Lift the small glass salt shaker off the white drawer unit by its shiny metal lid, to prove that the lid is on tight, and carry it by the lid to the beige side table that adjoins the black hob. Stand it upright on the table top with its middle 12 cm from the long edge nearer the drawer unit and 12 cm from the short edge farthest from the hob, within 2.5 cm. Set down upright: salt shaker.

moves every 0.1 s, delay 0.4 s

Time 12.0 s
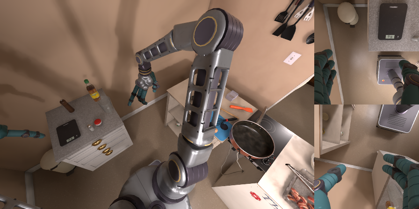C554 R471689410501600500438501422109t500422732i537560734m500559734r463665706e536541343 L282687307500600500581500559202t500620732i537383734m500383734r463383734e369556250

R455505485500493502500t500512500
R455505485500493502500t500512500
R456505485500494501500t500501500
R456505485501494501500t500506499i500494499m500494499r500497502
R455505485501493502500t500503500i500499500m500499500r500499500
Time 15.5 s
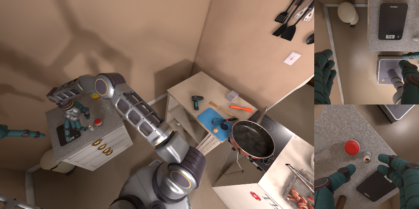C554 R343727369500600500486500401068t500451732i537547734m500547734r463664706e445596348 L283687307500600500581500559202t500620732i537383734m500383734r463383734e370555250

hold
hold
R502504499t500502500i500499500m500499500 L502498500
R503511498t500505500i500496500m500496500
R504515497t500505500
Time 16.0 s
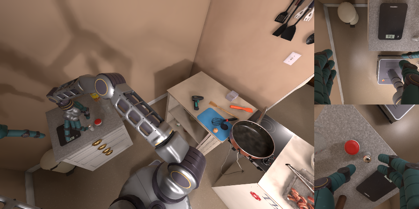C554 R342726369500600500486500401068t500451732i537547734m500547734r463664706e445596348 L283686307500600500581500559202t500620732i537383734m500383734r463383734e370555250

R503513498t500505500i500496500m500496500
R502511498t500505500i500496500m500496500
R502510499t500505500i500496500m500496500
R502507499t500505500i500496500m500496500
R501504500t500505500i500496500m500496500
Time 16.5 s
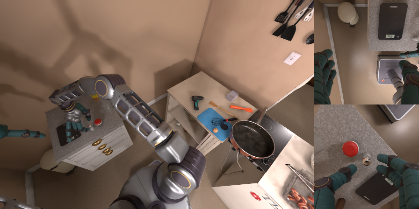C554 R343733369500600500486500401060t500455732i537543734m500543734r463664706e444599348 L283687307500600500581500559202t500620732i537383734m500383734r463383734e370555250

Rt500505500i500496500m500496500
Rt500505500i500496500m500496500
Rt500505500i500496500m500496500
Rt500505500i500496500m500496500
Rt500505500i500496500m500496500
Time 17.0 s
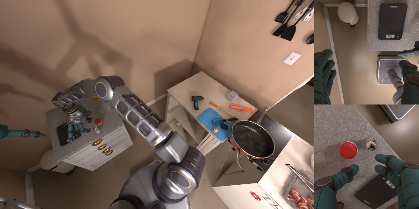C554 R343737368500600500486500401046t500462732i537537734m500537734r463664706e443601348 L283686307500600500581500559202t500620732i537383734m500383734r463383734e370555250

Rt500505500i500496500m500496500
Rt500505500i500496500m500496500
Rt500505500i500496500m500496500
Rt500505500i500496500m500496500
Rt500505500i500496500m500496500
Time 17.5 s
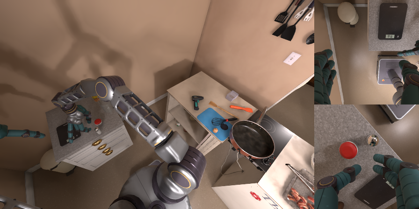C554 R343737368500600500486500401033t500470732i537531734m500531734r463664706e443601348 L283686307500600500581500559202t500620732i537383734m500383734r463383734e370555250

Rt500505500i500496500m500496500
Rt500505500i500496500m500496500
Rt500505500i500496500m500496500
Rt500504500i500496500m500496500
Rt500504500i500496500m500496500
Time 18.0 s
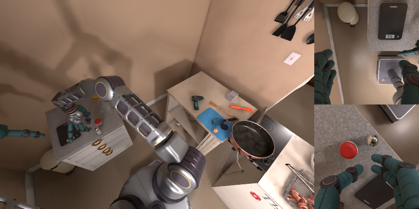C554 R343737368500600500486500401020t500477732i537525734m500525734r463664706e443601348 L283686307500600500581500559202t500620732i537383734m500383734r463383734e370555250

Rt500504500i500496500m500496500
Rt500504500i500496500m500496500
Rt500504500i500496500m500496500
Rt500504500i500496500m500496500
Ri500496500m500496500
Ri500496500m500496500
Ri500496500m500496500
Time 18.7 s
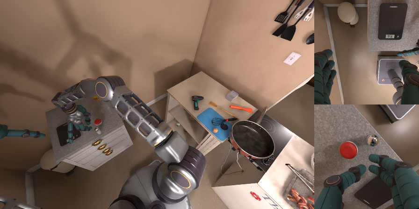C554 R343737368500600500486500401005t500485732i537517734m500517734r463664706e443601348 L283686307500600500581500559202t500620732i537383734m500383734r463383734e370555250

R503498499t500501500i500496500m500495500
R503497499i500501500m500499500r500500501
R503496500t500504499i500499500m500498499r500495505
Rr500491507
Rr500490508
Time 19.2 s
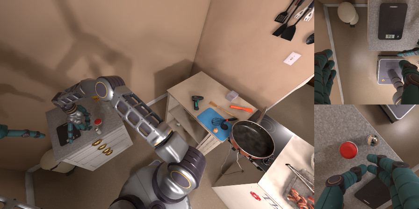C554 R343737368500600500486500401000t500487732i537512734m500513735r463664706e443601348 L283686307500600500581500559202t500620732i537383734m500383734r463383734e370555250

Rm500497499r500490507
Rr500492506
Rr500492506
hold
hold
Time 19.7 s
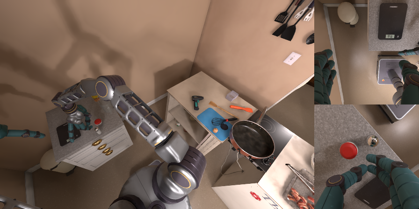C554 R344736368500600500486500401000t500488732i537510734m500513735r463655714e444601348 L283686307500600500581500559202t500620732i537383734m500383734r463383734e370555250

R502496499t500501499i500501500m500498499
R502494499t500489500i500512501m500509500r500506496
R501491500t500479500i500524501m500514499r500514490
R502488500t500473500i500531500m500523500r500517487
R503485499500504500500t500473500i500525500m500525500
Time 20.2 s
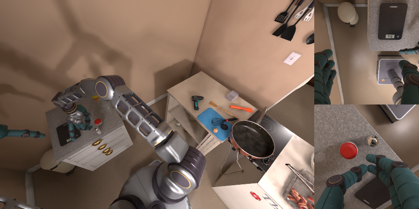C554 R344736368500600500486500401000t500488732i537510734m500513735r463646721e444600348 L283686307500600500581500559202t500620732i537383734m500383734r463383734e370555250

R505483498500509500500t500479500i500516500m500520501
R508482498500512500500i500507500m500512500r500502498
R512483497500513500500
R515487496499513499500
R517490495499513499500r500502498
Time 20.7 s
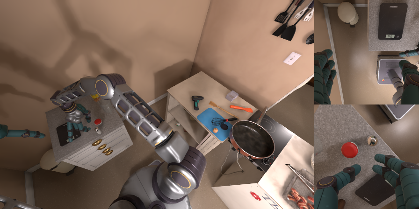C554 R344731368500600500482500402051t500460732i537542735m500539735r463663708e445596348 L283686307500600500581500559202t500620732i537383734m500383734r463383734e370555250

R518494495499513499500r500503497
R518496494500513499500
R518497495500512499500r500504496
R516497495499511500500
R515498496499510499500
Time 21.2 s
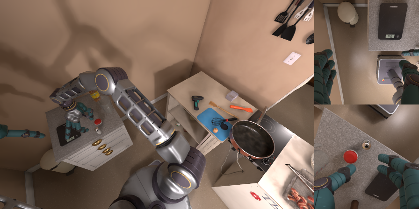C554 R350725366499600500457500410068t500451732i537547735m500547735r463662709e451586347 L283686307500600500581500559202t500620732i537383734m500383734r463383734e370555250

R512498497499508499500
R510498497500506499500
R509498498500505499500
R507498498500504500500
R505498498
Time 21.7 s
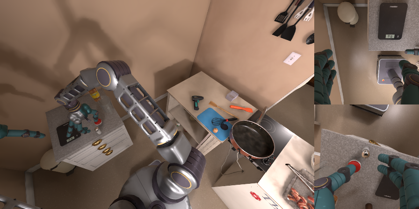C554 R358725364499600500438500421068t500451732i537547735m500547735r463661709e454579346 L283686307500600500581500559202t500620732i537383734m500383734r463383734e370555250

R504498499499501500500
R502498500
R501498500
hold
R502499499t500503500i500497500m500497500r500503497
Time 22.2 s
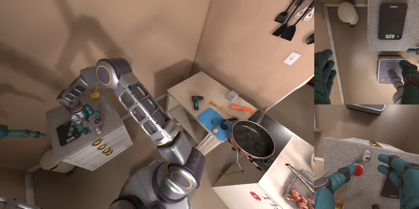C554 R361725363499600500433500426068t500451732i537547735m500547735r463661709e456577345 L283686307500600500581500559202t500620732i537383734m500383734r463383734e370555250

R502503499t500505500i500495500m500495500
R502509498t500505500i500495500m500495500
R501513498t500505500i500495500m500495500
R501515498t500505500i500495500m500495500
R502514498t500505500i500495500m500495500
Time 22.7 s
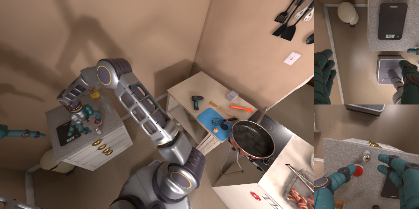C554 R361725363500600500432500426066t500452732i537546735m500546735r463661710e455577345 L283686307500600500581500559202t500620732i537383734m500383734r463383734e370555250

R502512499t500505500i500495500m500495500
R502509499t500505500i500495500m500495500
R502507499t500505500i500495500m500495500
R502505500t500505500i500495500m500495500
R501504500t500505500i500495500m500495500
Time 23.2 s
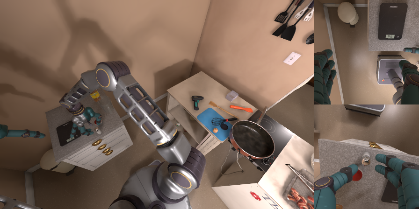C554 R361733362500600500432500426051t500459732i537538735m500538735r463660711e453581346 L283687307500600500581500559202t500620732i537383734m500383734r463383734e370555250

Rt500505500i500495500m500495500
R502499500t500505500i500495500m500495500
Rt500505500i500495500m500495500
Rt500505500i500495500m500495500
Rt500505500i500495500m500495500
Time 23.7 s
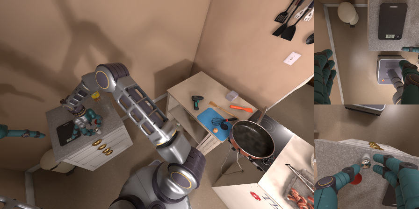C554 R361737362500600500432500426036t500466732i537530735m500530734r463660711e451584346 L283686307500600500581500559202t500620732i537383734m500383734r463383734e370555250

Rt500499500i500495500m500499500
Rt500499500i500495500
Ri500495500
Ri500495500
Ri500495500
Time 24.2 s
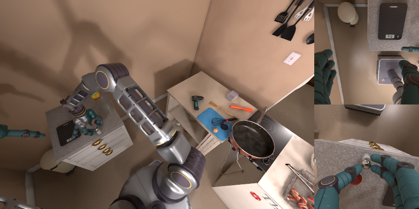C554 R361737362500600500432500426025t500472732i537523735m500525735r463660711e452583346 L283686307500600500581500559202t500620732i537383734m500383734r463383734e370555250

Ri500495500
Ri500495500
Ri500494500
Rt500504499i500499499m500498499r500504496
Rt500506498i500498498m500495498r500499500
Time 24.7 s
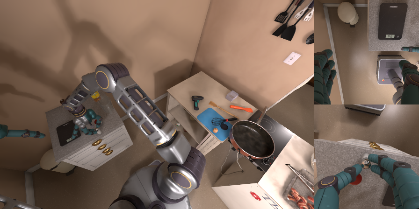C554 R361737362500600500432500426027t500470732i537515735m500525735r463660711e452583346 L283686307500600500581500559202t500620732i537383734m500383734r463383734e370555250

Ri500500499m500496499r500494504
Rm500496499r500493505
Rm500495499r500496503
Ri500499500r500499500
Rr500501499
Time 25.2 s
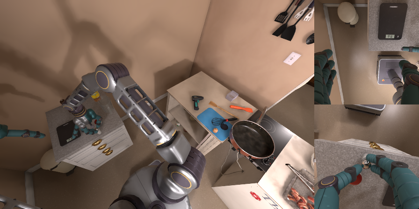C554 R361737362500600500432500426024t500472732i537510733m500524734r463656714e452583346 L283686307500600500581500559202t500620732i537383734m500383734r463383734e370555250

Rt500505499r500501499
Rr500503498
Rm500494498r500503498
Rt500505498i500499499r500503498
Rm500493498
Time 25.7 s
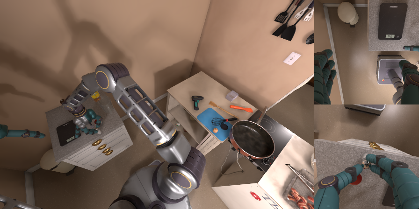C554 R361737362500600500432500426024t500472732i537509733m500524735r463640725e452583346 L283686307500600500581500559202t500620732i537383734m500383734r463383734e370555250

R501498500t500506498i500498499
R501494500
R502489499
R502482499t500502500i500501501m500496499r500505497
R502476500t500501500i500500501r500508495
R501471500t500502500i500499500m500499500r500508494
R501475500500500499500t500498501i500502501m500502501r500511492
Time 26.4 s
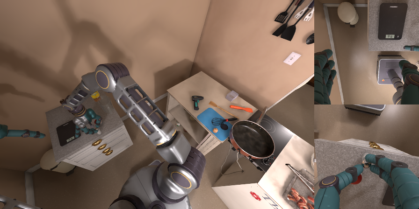C554 R362735362500600500432499426014t500477730i537508732m500519733r463639726e452582346 L283687307500600500581500559202t500620732i537383734m500383734r463383734e370555250

R501487499t500502501i500501501m500498501r500520483
hold
Rt500503501m500496501
R502498500t500504500m500496500
Rt500501500i500504500m500499500r500507494
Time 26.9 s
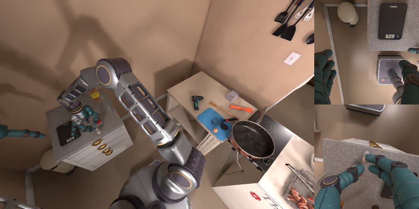C554 R361724362500600500433500426013t500478731i537509734m500519734r463651718e455576345 L283686307500600500581500559202t500620732i537383734m500383734r463383734e370555250

Rt500495500i500513500m500507500
Rt500488500i500518500m500513500
Rt500484500i500520500m500517500r500506494
Rt500482500i500519500m500518500
Rt500481500i500519500m500518500
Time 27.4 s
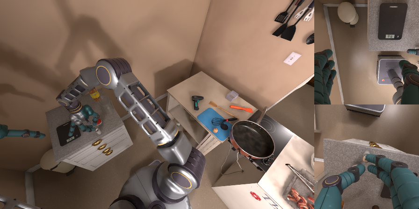C554 R362724362500600500433500426008t500480732i537513734m500516734r463659711e455577345 L283686307500600500581500559202t500620732i537383734m500383734r463383734e370555250

Rt500485500i500514500m500514500r500506494
Rt500491500r500506494
hold
hold
hold
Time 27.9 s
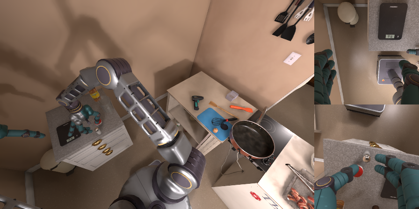C554 R362724362500600500432500426059t500456732i537543734m500542735r463659711e455577345 L283686307500600500581500559202t500620732i537383734m500383734r463383734e370555250

R501499500
hold
R501500500
R501500500
R501501500
hold
R502500500
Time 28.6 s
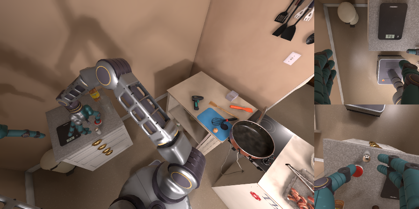C554 R361725362500600500433500426066t500452732i537546734m500546735r463659711e455577345 L283686307500600500581500559202t500620732i537383734m500383734r463383734e370555250

R502500501
R501501500
R501501500
hold
R501499500
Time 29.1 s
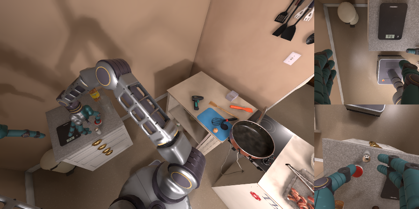C554 R361726362500600500433500426066t500452732i537546734m500546735r463659711e455578345 L283686307500600500581500559202t500620732i537383734m500383734r463383734e370555250

R501499500
hold
R502499500
hold
hold
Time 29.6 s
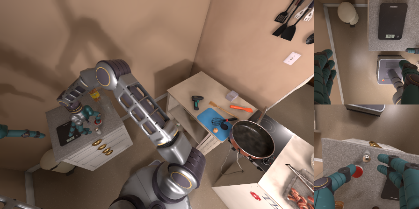C554 R361727363500600500433500426066t500452732i537546734m500546735r463659711e454578345 L283686307500600500581500559202t500620732i537383734m500383734r463383734e370555250

R502499499t500501500m500499500r500505495
R502503499t500505500i500496500m500495500
R501509499r500505495
R501513499t500505500i500496500m500495500
R501514499t500505500i500496500m500495500
R502513499t500505500i500496500m500495500
R502512499t500505500i500496500m500495500
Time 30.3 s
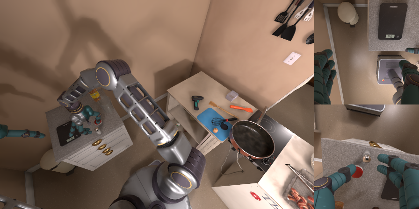C554 R361728363500600500433500426061t500454732i537544734m500543735r463658712e453580345 L283686307500600500581500559202t500620732i537383734m500383734r463383734e370555250

R502510500t500505500i500496500m500495500
R502507500t500505500i500496500m500495500
R502505500t500505500i500496500m500495500
R501503500t500505500i500496500m500495500
R501501500t500505500i500496500m500495500
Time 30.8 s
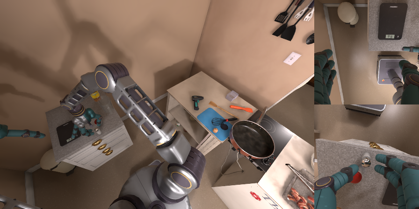C554 R361736362501600500432500426046t500461732i537538734m500536734r463658712e451584346 L283686307500600500581500559202t500620732i537383734m500383734r463383734e370555250

Rt500504500i500496500m500495500
Rt500504500i500496500m500495500
Rt500504500m500495500
R502498499t500504500i500496500m500495500
Rt500499500m500499500
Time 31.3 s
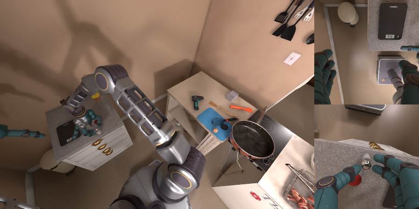C554 R361739362500600500432500426032t500469732i537532734m500528734r463658712e450585346 L283686307500600500581500559202t500620732i537383734m500383734r463383734e370555250

Rt500499500i500496501
Ri500497501
Ri500496501
Ri500495500
Ri500494500
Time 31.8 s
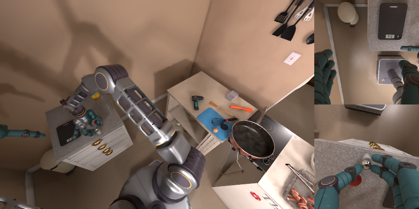C554 R361739362500600500432500426025t500471732i537527734m500524735r463658712e450585346 L283686307500600500581500559202t500620732i537383734m500383734r463383734e370555250

Ri500494500
Ri500494500
Ri500494500
Ri500494500
Ri500494500
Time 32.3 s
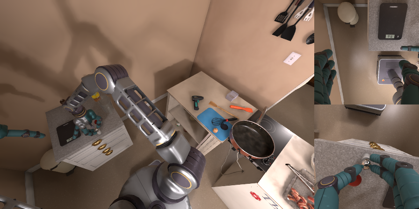C554 R361739362500600500433500426026t500470732i537520735m500524735r463658712e450585346 L283686307500600500581500559202t500620732i537383734m500383734r463383734e370555250

Rt500503499i500498498m500498499r500506495
Rt500506498i500496497m500495498r500502498
Rr500495504
R501493500r500489508
R501488500t500506498i500496499m500495499r500491507
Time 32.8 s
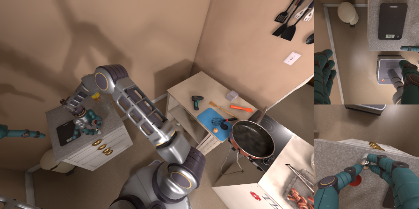C554 R361739362500600500432500426026t500470732i537513736m500524735r463658712e450585346 L283686307500600500581500559202t500620732i537383734m500383734r463383734e370555250

R501481500t500507498r500494504
R502476500t500506498
R502471500t500507498i500495498r500499501
R502470499t500507498m500493498
R501473500500500500500t500508497i500493497r500503498
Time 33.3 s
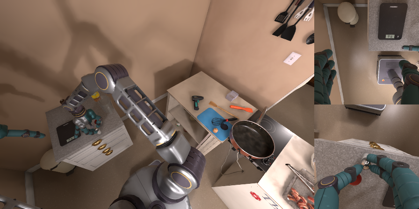C554 R361737362500600500433500426023t500472731i537512734m500523734r463644723e452583346 L283686307500600500581500559202t500620732i537383734m500383734r463383734e370555250

R501480499m500493497
R501489499t500509497m500492497
hold
hold
R501498500
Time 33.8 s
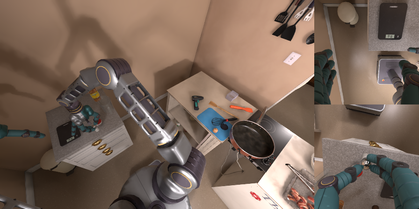C554 R361723362499600500433500426022t500472731i537512734m500523734r463642724e456575344 L283686307500600500581500559202t500620732i537383734m500383734r463383734e370555250

hold
R505495501
R510492504
R517487509
R524483513
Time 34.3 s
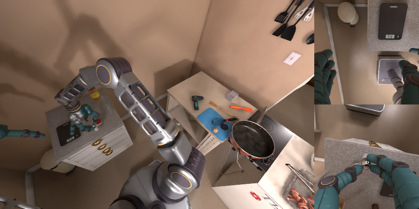C554 R361722362500600500433500426022t500472731i537512734m500523734r463642724e456575344 L283687307500600500581500559202t500620732i537383734m500383734r463383734e370555250

R531480517
R537479520
R542479523
R546481526499501499500
R548483527499502499500
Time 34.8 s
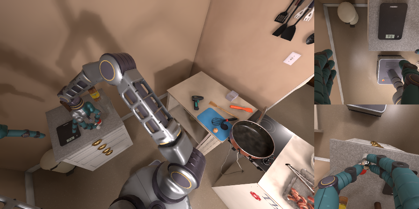C554 R369717367499600501433500426022t500472731i537512734m500523734r463642724e465568346 L283686307500600500581500559202t500620732i537383734m500383734r463383734e370555250

R549487527499502499500
R550490528499502498500
R550493528499502498500
R550496528500502498500
R551498528500502499500
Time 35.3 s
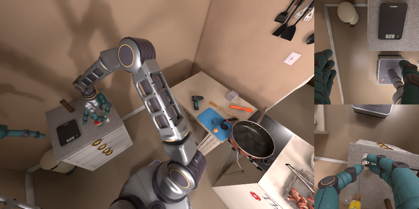C554 R391707380498600501432499427022t500472731i537512734m500523734r463642724e485558351 L283686307500600500581500559202t500620732i537383734m500383734r463383734e370555250

R551498528500502499500
R551498528500502499500
R550498528500502499500
R550499528499502499500
R550499528500502499500
